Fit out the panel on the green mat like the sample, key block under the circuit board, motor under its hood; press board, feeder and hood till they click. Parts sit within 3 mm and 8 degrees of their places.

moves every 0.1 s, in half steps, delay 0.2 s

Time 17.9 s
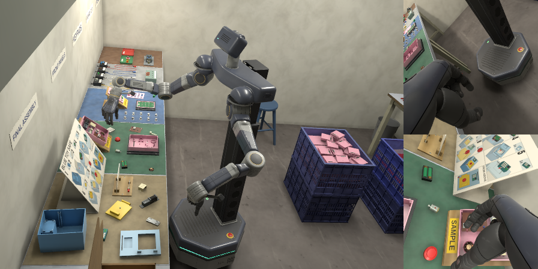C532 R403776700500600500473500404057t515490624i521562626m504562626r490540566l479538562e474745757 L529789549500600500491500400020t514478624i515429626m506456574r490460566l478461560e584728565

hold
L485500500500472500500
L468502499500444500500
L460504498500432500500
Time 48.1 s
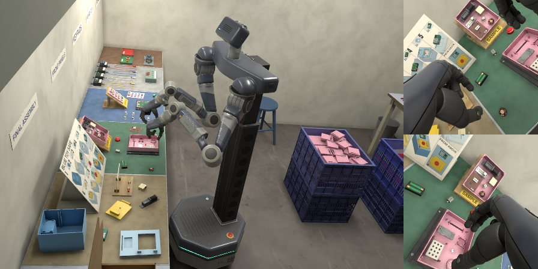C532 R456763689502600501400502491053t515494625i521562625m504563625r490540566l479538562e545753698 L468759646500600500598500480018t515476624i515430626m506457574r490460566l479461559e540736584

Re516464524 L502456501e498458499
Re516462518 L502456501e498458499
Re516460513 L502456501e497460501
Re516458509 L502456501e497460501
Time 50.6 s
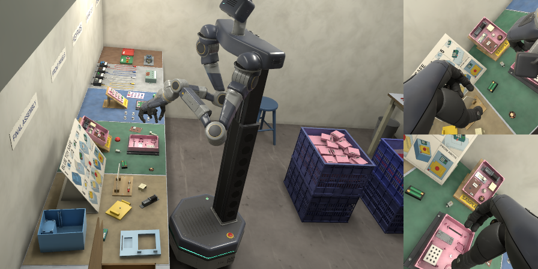C532 R453760688499600500401499487053t515494625i521562625m504563625r490540566l479538562e555725709 L468730647500600500598500480018t515476624i515430626m506457574r490460566l479461559e540707585

R470464479495476513500e451524553
R473462476495470511500
R480462476497466512500
R489464476500462511500
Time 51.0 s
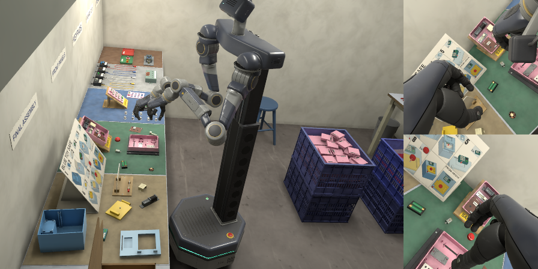C532 R446754683491600495405490471053t515494625i521562625m504563625r490540566l479538562e546729717 L467730647500600500598500480018t515476624i515430626m506457574r490460566l479461559e540707585

R498468475501460509500
R505472483504460506500e435500577
R512478492505460504500e432492584
R516484503506462500500e437484586
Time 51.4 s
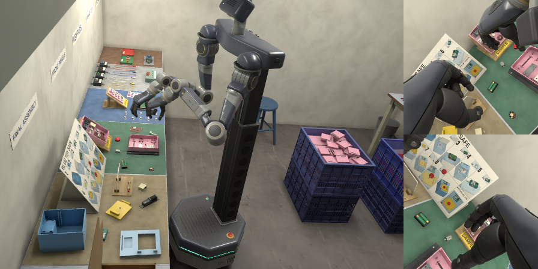C532 R443746678486599493418484445053t515494625i521562625m504563625r490540566l479538562e533732732 L467730647500600500598500480018t515476624i515430626m506457574r490460566l479461559e540707585

R521488513505466498500e443476582
R523490523506470496500e453472580
R526494531505474493500e462468575
R527494533506478492500e469464569
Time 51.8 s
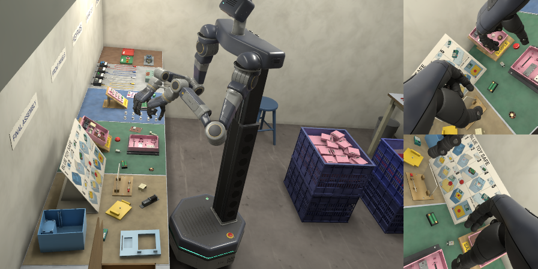C532 R447743679488599494437488424053t515494625i521562625m504563625r490540566l479538562e519729750 L467730647500600500598500480018t515476624i515430626m506457574r490460566l479461559e540707585

R529496534507482490500e474464561
R528498531507484490500e481468555
R525500528504488491500e486470544
R521500522503490493500e492476534
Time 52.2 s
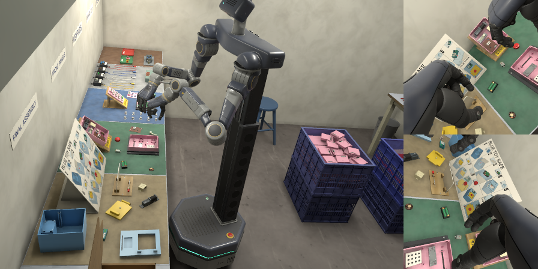C532 R453743686495600498449495414053t515494625i521562625m504563625r490540566l479538562e513722765 L467730647500600500598500480018t515476624i515430626m506457574r490460566l479461559e540707585

R516500518502494494500e494482524
R511500509
R505498504
hold
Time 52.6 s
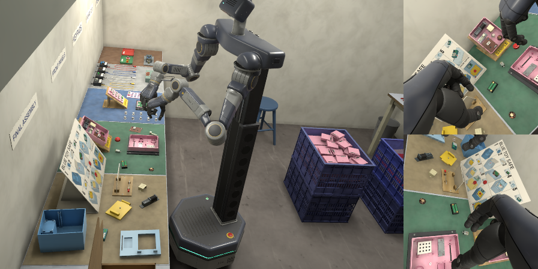C532 R457743691500600500455500411053t515494625i521562625m504563625r490540566l479538562e511717773 L467730647500600500598500480018t515476624i515430626m506457574r490460566l479461559e540707585

hold
hold
B501504496
B502514484
B505529467
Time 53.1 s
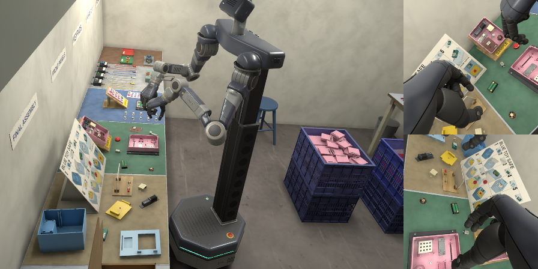C532 R457743691500600500454500411053t515494625i521562625m504563625r490540566l479538562e511716774 L467730647500600500598500480018t515476624i515430626m506457574r490460566l479461559e540707585

R506498491502498501500 B507542452
B509551443
B510554439
B511553441
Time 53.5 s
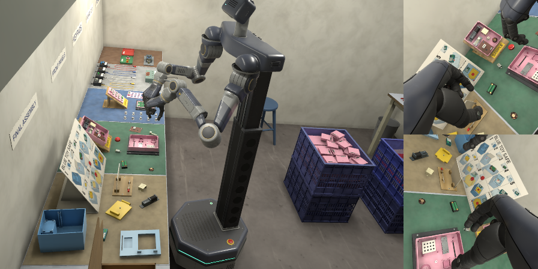C532 R461743691500600500445500416053t515494625i521562625m504563625r490540566l479538562e521716767 L466730645500600500595500469018t515476624i515430626m506457574r490460566l479461559e534707576

B509546448
B507535459
B504521474
hold
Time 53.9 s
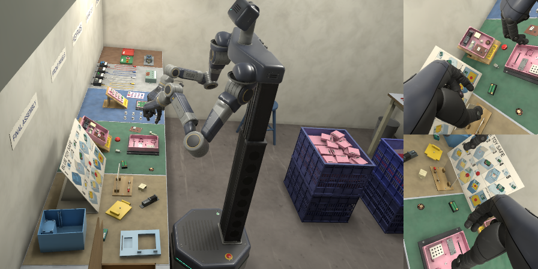C532 R466743684500600501432500427053t515494625i521562625m504563625r490540566l479538562e540716751 L464730639501600501588500453018t515476624i515430626m506457574r490460566l479461559e518707561

hold
hold
hold
hold
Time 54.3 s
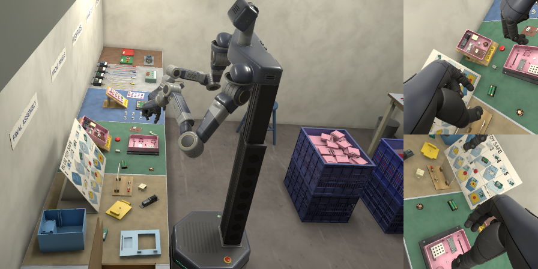C532 R467743686500600500430500429053t515494625i521562625m504563625r490540566l479538562e544716747 L464730640500600500587500450018t515476624i515430626m506457574r490460566l479461559e513707559

hold
hold
hold
hold
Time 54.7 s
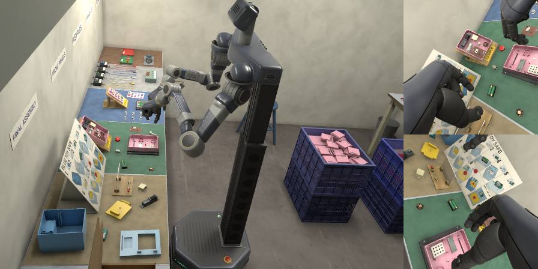C532 R467743685500600500430500429053t515494625i521562625m504563625r490540566l479538562e544716747 L463730640501600500587500450018t515476624i515430626m506457574r490460566l479461559e514707558

hold
R502504500 L502504500
R502512498e498514500 L502512498e500514500
R502524498e496528500 L502524496e498526500
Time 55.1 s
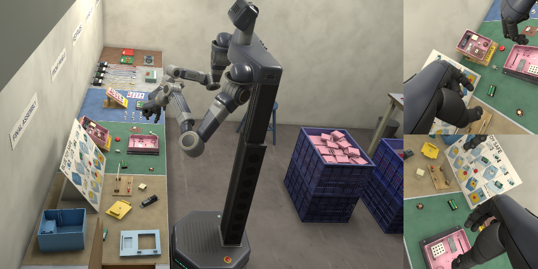C532 R467743686500600500430500429053t515494625i521562625m504563625r490540566l479538562e544716747 L464730640500600500587500450018t515476624i515430626m506457574r490460566l479461559e514707558

R502534498e496538500 L502536498e498536500
R502544498e500542500 L502544500e502542500
R502552500e502544498 L502550500e506546501
R502548500e502542498 L502548500e504546500
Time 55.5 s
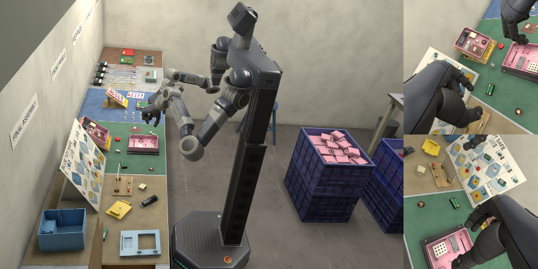C532 R467749685500600500430500429053t515494625i521562625m504563625r490540566l479538562e544721747 L463737640500600500587500450018t515476624i515430626m506457574r490460566l479461559e514712558

R504542498e500542500 L504544498e502542500
R504540498e498542500 L504540498e500540500
R502538498e498542500 L502538498e498540500
R502540500e498542500 L502540500e498540500
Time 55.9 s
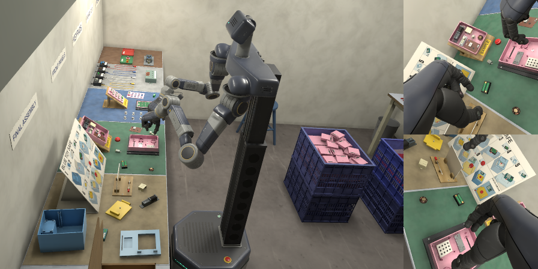C532 R467760686500600500430500429053t515494625i521562625m504563625r490540566l479538562e545731747 L464747640501600500587500450018t515476624i515430626m506457574r490460566l479461559e515722558

R502540500e498542500 L502540500e500542502
R502540500e498540500 L502540500e500542502
R502538498e498540500 L502538500e498540500
R502536498e496540502 L502536498e498538500
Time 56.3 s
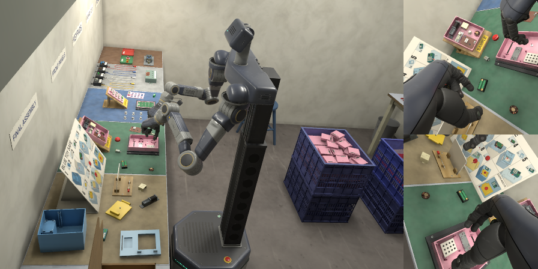C532 R467769686500600500430500429053t515494625i521562625m504563625r490540566l479538562e545740747 L464756640500600500587500450018t515476624i515430626m506457574r490460566l479461559e515731558

R502536498e496540502 L502536498e498538500
R502538500e498540500 L502538498e498540500
R502540500e500542500 L502540500e500540500
R502536500e498540500 L502536500e498538500
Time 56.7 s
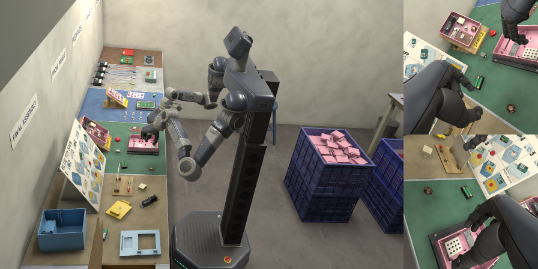C532 R467778685500600500430500429053t515494625i521562625m504563625r490540566l479538562e545749747 L464765640500600500587500450018t515476624i515430626m506457574r490460566l479461559e514740558

R502526498e492536503 L502528500e494534499
R502514498e492524503 L502514498e494522499
hold
hold
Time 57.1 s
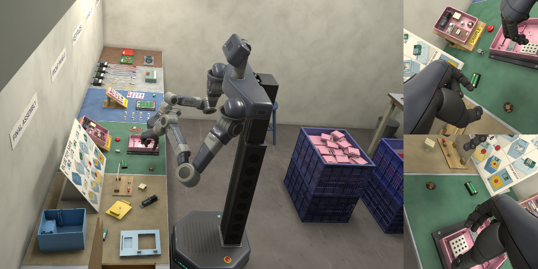C532 R467785685500600500430500429053t515494625i521562625m504563625r490540566l479538562e544758747 L464772640501600500587500450018t515476624i515430626m506457574r490460566l479461559e514748558

L502500500
hold
hold
R502500500i501502501m500499500
Rt500499500i500512503m500494496
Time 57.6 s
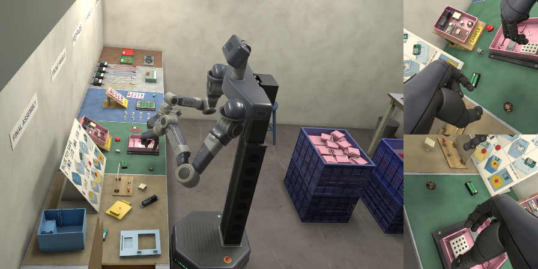C532 R467785685500600500430500429053t515494625i521562625m504563625r490540566l479538562e544759747 L463772640501600500587500450018t515476624i515430626m506457574r490460566l479461559e514749558

Rt500497499i498527503m501482478
Rt500495499i496536499m502481461l500501499
Rt500495499i495531496m502490462l500501498
Rm501499473l500501498
Rm500501487
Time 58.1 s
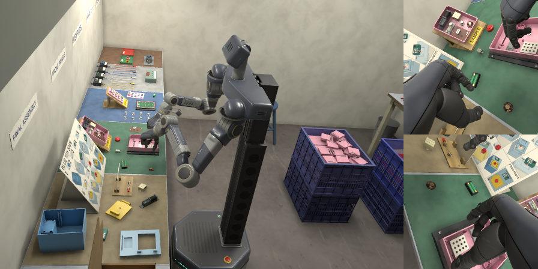C532 R467785686500600500430500429060t515491624i519588628m505545603r490540566l479538562e544759747 L463772640501600500587500450018t515476624i515430626m506457574r490460566l479461559e514749558

Ri499502499m500500493
hold
hold
hold
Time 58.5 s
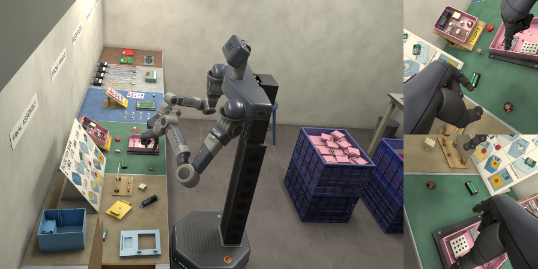C532 R467785686500600500430500429071t515488623i516604624m506544576r490540566l479539560e544759747 L463772640501600500587500450018t515476624i515430626m506457574r490460566l479461559e514749558

hold
R503502484500474500500t500510502i500495501 L492502453500490500500
R503506470500448500500t500516501i500488501 L480504408500478500500
R501508464500440500500t500515499 L472504385500474500500e560506453
R501508466500440500500t500511494 L472506383500474500500e558500457
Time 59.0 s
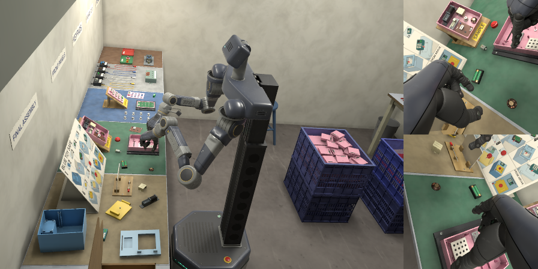C532 R467786684500600500440500420063t515493624i515598626m506544574r490540566l479539560e542758748 L462773633500600500589500455018t515476624i515430626m506457574r490460566l479461559e516750557

R503508468500440500500t500510487i500494490 L470506379500472500500e557500463
R503508468500440500500t500511485i500491486 L470508379500472500500e553502470
R503508468500440502500t501511488i501490483 L470508379498472500500e546500476
R503510468500440502500t501513493i501490489 L471508377498470500500e540496481
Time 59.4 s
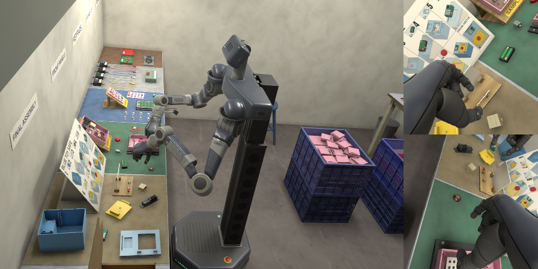C532 R467788676500600500482500402039t516511616i515585622m506544574r490540566l479539560e528752751 L455774607500600501597500475018t515476624i515430626m506457574r490460566l479461559e529751547

R503510466500440500500t501513497i501490495 L471508377500470500500e532494483
R503510466500440500500t501510499i501490499 L470510379500472500500e523494484
R503510468498440500500t500503500i500498500 L468512379498472502500e515492487
R503510468500440500500t500505497i501492496m500500498r500500498l500500498 L470514379498472502500e509490489
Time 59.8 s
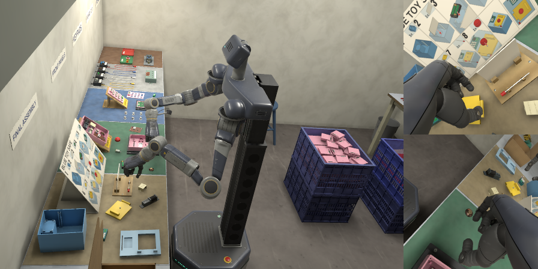C532 R467790669500600500528500404017t517526606i517572608m506544574r490540566l479539560e512747748 L448776580501600501600499497018t515476624i515430626m506457574r490460566l479461559e539750543

R503510468500440500500t500497500i501495500m500500501r500501500l500500499 L470514379500472502500e503488488
R503510468500440500500t500499501i500496501m500500501r500500501 L470514379500472500500e495486490
R503510468500440500500t501500501i500499502m500500501r500500501l501500501 L470516381498472500500e487484491
R503512470500440500500t501506498i501494498m500500499l501500500 L470518381498472502500e481482492
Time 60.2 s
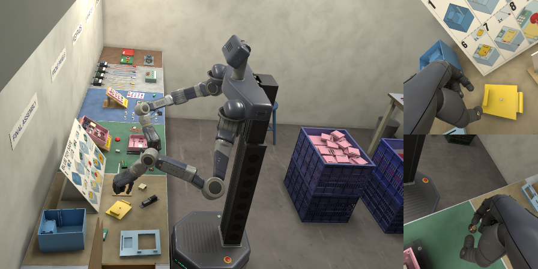C532 R468792662500600500567500426011t517528605i518565606m506543574r490540565l478539559e497742738 L441780553500600501598499518018t515476624i515430626m506457574r490460566l479461559e541748540

R503514470500440500500t502515493i503485492m500500497r500500497l501501498 L470522381498470502500e474480494
R503512468500438500500t500503499i500497499m500500499r500500499l500501500 L470526383498472500500e464478495
R503512468500438502500t500496503i499505503m500500501r500500501l500500501 L470534387500472500500e458476498
R503516470500440502500t499492504 L471540391500474502500e452476502
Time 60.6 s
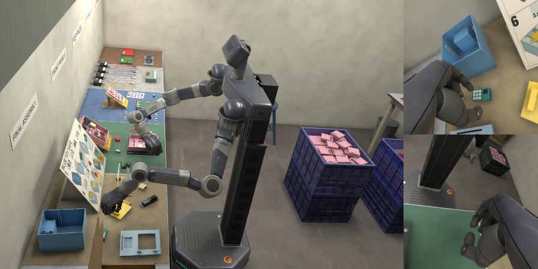C532 R468795654501600500593500464000t518537603i519556603m506543573r490540565l479539558e486737724 L434785526501600501592499539018t515476624i515430626m506457574r490460566l479461559e538744538

R503518470500440500500i499505502r500500501 L476546408498478502500e449480510
R505518470500442500500 L482550430498482502500e450484516
R502520474498446500500 L489542461498490502500
R502522478498454500500 L497530486
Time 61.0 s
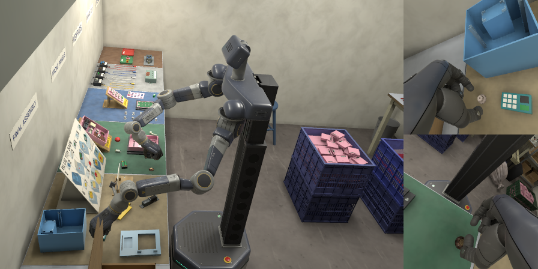C532 R468799647500600501600500510008t518530606i518564608m506543574r490540566l479539560e479733706 L429794504501600501584499555018t515476624i515430626m506457574r490460566l479461559e528739538

R503518486500470502500 L500514502498498500500
R503514494500484502500
R502510500 L502498504
R502504502500498500500
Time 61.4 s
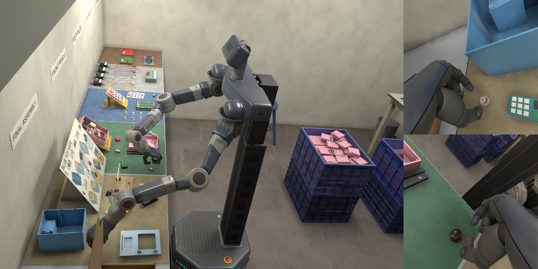C532 R468803643500600500592500538009t518530606i518564608m506543574r490540566l479539560e479731693 L427800500500600501582499558018t515476624i515430626m506457574r490460566l479461559e523738540

hold
hold
hold
hold
L501496506
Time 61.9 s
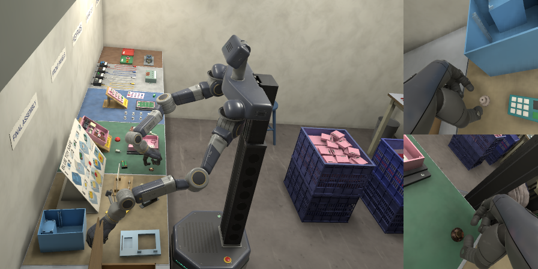C532 R468804642500600500592500540009t518530606i518564608m506543574r490540566l479539560e479732691 L427800500500600500582499558018t515476624i515430626m506457574r490460566l479461559e523738541

hold
L503496506
L504496504
hold
hold
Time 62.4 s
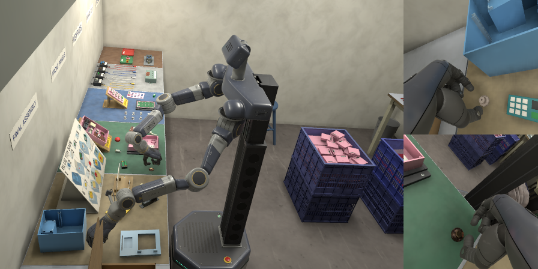C532 R468804642500600500592500540009t518530606i518564608m506543574r490540566l479539560e479732691 L427800500500600500582499558018t515476624i515430626m506457574r490460566l479461559e523738541

R502502502500510500500
R502504502500520500500
R502506504500524500500
R502508504498524500500
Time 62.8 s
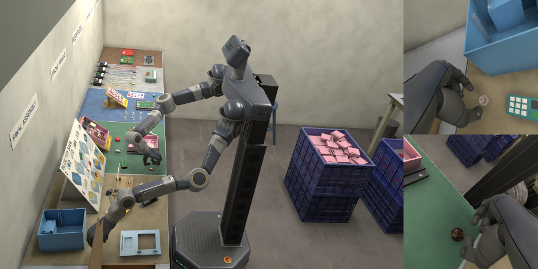C532 R468805642500600500594500535009t518530606i518564608m506543574r490540566l479539560e479732691 L427800500500600500582499558018t515476624i515430626m506457574r490460566l479461559e523738541

R502510504498524500500
R500512504500524500500
R500520502500518500500
R502528502500510502500
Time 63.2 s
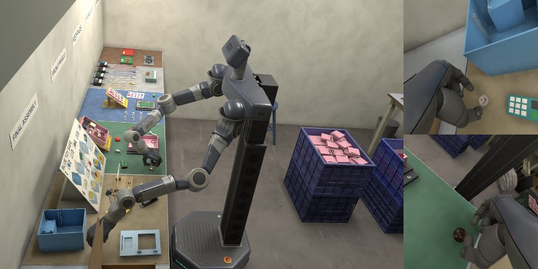C532 R468807643500600500598500518009t518530606i518564608m506543574r490540566l479539560e480735695 L427800500500600500582499558018t515476624i515430626m506457574r490460566l479461559e523738540

R502526502
R504516502500500500500e501500490
R502506502e497494492
hold
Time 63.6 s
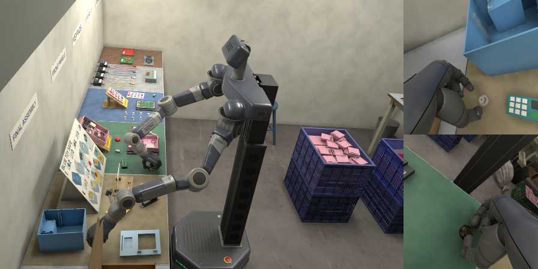C532 R467812643500600500599500511009t518530606i518564608m506543574r490540566l479539560e482737695 L427800500500600500582499558018t515476624i515430626m506457574r490460566l479461559e523738540

hold
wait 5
Rt500505500i501495500 Lt500499500i500502500
Lt500494499i500506499m500499499r500500499l500500499
Lt500499500i500502500m500499500r500500501l500500501
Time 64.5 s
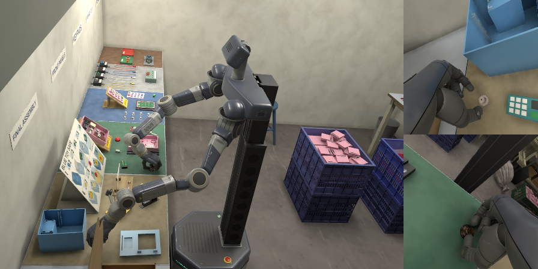C532 R467813643500600500599500511008t518530606i518564608m506543574r490540566l479539560e481737695 L427800500500600500582499558018t515476624i515430626m506457574r490460566l479461559e523739540

Ri500495500 Lt500495499i500505499m500500499r500500499l500500499
Rt500501500i500495500 Lt500500501i499500500m500500501r500500501l500500501
Rt500497500i500499500 Lt500499500i500503499l501500500
Rt500500498i500498498m500500499r500500499l500500499 Lt500501501i500499501
R502500502t501502498i501498498m500500497r500500497l500500497 Lt500497500i500503500r500500499
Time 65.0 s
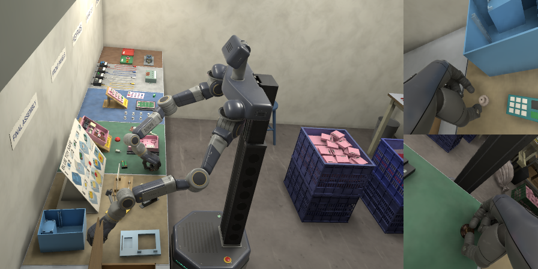C532 R468813643500600500599500511001t518534607i518558608m506543574r490540566l479539560e481737695 L427800500500600500582499558011t515472624i515435625m506457573r490460565l478461559e523739540

Rt501504498i501496498l501500497 Lt500501500i500498500r500499500
Rm500500497r500500497 Li500499500
R503490508500506502500t500504499m500500497r500500497l501501497 Lt500501500
R502474518500516502500m500500497
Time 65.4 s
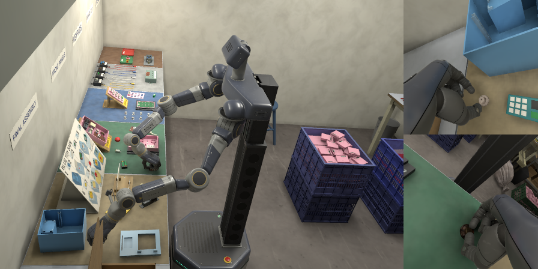C532 R467813643500600500599500511001t518534606i519557607m506543572r490540564l479539557e481737695 L427800500500600500582499558010t515471624i515435625m506457574r490460566l479461559e523739540

R499464536500532504500i501495498m500500497r500500497
R497462556499550508500t500505498m500500497r500500497l500500498
R498466570501566508500
R497470576503572508500m500500497r500501497l500500498e546514620
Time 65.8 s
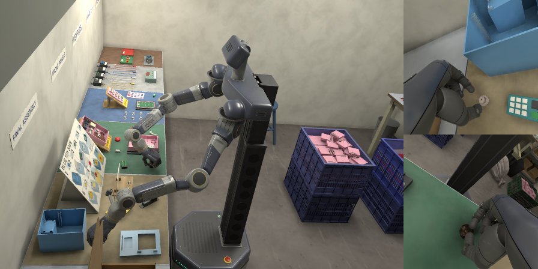C532 R467808647498600500600502498001t518534606i519557608m506543568r490540561l479540555e481737704 L427800500500600501582499558012t515472624i516433625m506456574r490459566l479461559e523739540

R497476576503574510500e555512611
R497478576505576508500e566512600
R497480576507576507500m500501498r499501499l500501499e571514587
R495482576507576507500e572512573
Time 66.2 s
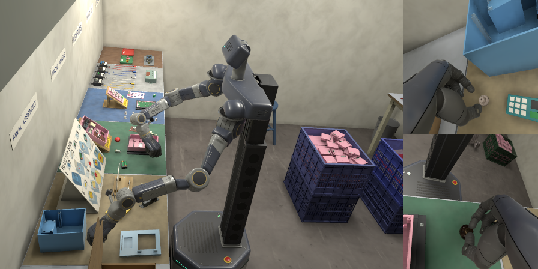C532 R466802663492600505585510448001t517534606i519557608m506544565r490541557l479540552e491740731 L427800500500600500582499558012t515472624i516433625m506456574r490459566l479461559e523739540

R495486576510576505500e573510563
R495488576510574503500r500502499l500501499e572508550
R493490576510574503500e569506540
R493492576512576501500e565506534
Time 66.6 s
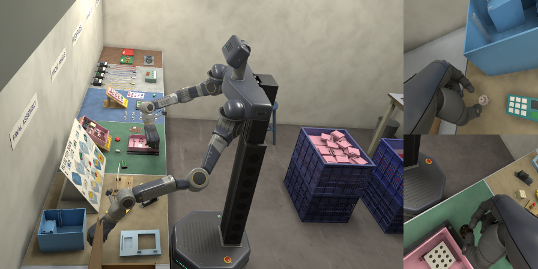C532 R465798679493599515542517411001t517534606i519557608m506544563r490541557l478541551e507743748 L427800500500600500582499558012t515472624i516433625m506456574r490459566l479461559e523739540

R493500576512574499500e560508525
R491508576510574499500e555510517
R492520568510566499500e547512508
R495534554508554497500e536516499
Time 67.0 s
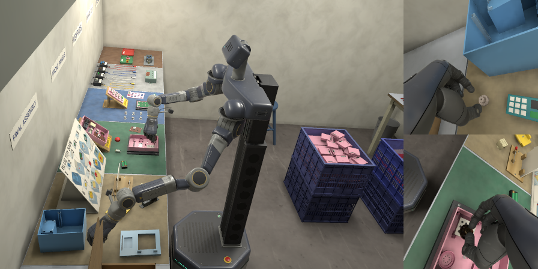C532 R464797696504597525488525404001t517534606i519557608m506545563r490543556l478542551e523745756 L427800500500600500582499558012t515472624i516433625m506456574r490459566l479461559e523738541

R497538536504536498500e525516494
R500530518502516500500
R501520506502504500500
hold
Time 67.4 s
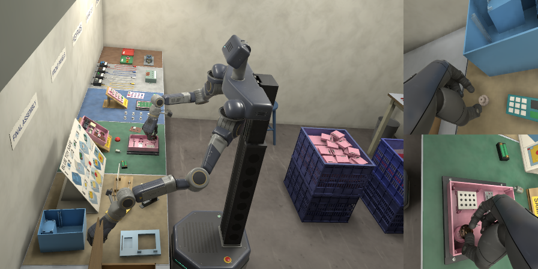C532 R463803708516595526451530418001t517534606i519557608m506545563r490543556l478542551e531748756 L427800500500600500582499558012t515472624i516433625m506456574r490459566l479461559e523738541

R502500498500500500500
hold
hold
Rt502505497m500501500
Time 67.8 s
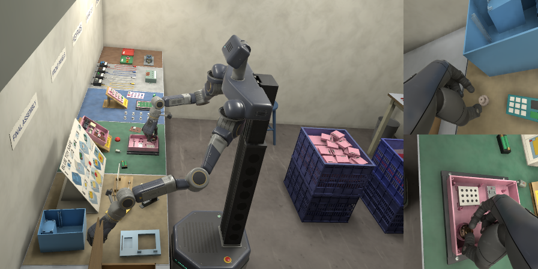C532 R463806709516595526449531420001t517534606i519557608m506545563r490543556l478542551e532749756 L427800500500600500582499558012t515472624i516433625m506456574r490459566l479461559e523738541

hold
hold
hold
R500500500 L502500500
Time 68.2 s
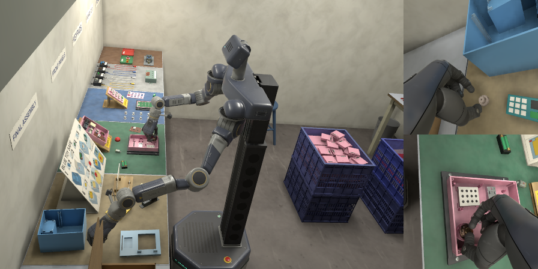C532 R463806709516595526449531420002t518534606i519557608m506545563r490543556l478542551e532749756 L427800500500600500582499558012t515472624i516433625m506456574r490459566l479461559e523738541

hold
L502498500
hold
hold
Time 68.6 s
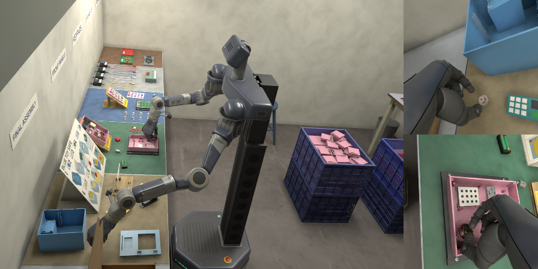C532 R462806709516595526449531420002t518534606i519557608m506545563r490543556l478542551e532749755 L427800500500600500582499558012t515472624i516433625m506456574r490459566l479461559e523738541

R502500504498500502500
R499502506
R500504504498502502500
R500506500
R502506500
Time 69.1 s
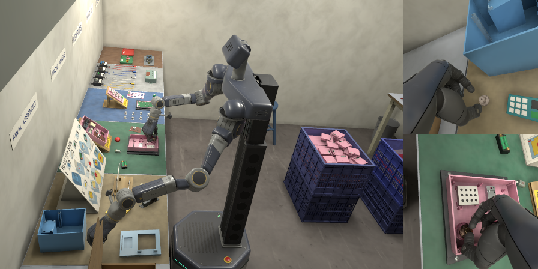C532 R462806709516595525449530419002t518534606i519557608m506545563r490543556l478542551e533749755 L427800500500600500582499558012t515472624i516433625m506456574r490459566l479461559e523738541

R502506500
R502506502
R502504502
hold
